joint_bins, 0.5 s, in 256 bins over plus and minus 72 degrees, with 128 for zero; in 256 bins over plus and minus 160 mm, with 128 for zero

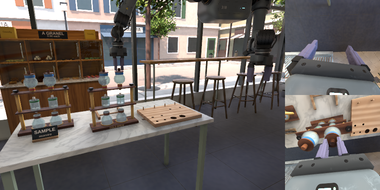R joints -13 110 -79 86 2 23 81, 65 -746 1085, 0 0 -100, -23 97 0, 30. L joints 9 -7 -39 89 -2 -101 41, 389 -50 1033, 0 0 -100, 0 100 0, 94. Torso joints 689. Base. Camera 1110 -818 1181, -95 20 -25, 21 98 -2

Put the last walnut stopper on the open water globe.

130 137 125 135 130 130 129 227 128 128 128 128 128 128 128 255 128 128 128 128
